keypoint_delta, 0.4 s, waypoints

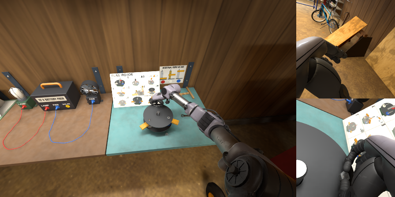R 65 730 647, 0 100 0, -91 0 41, 5, tips 16 32 107, 22 59 108, 5 44 72, -11 40 64, -27 38 58. L -563 333 -273, -82 57 3, 3 0 100, 96, tips 15 12 123, 26 -105 124, 5 -106 125, -16 -106 122, -40 -102 103. Base. Head -58 45. Camera 854, 0 71 71, 100 0 0

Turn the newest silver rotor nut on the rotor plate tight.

R501501500494499497509499503t501507498i500493497m500500496r500500496l500500497 L500500500t500500500i500500500m500500500 B500500500
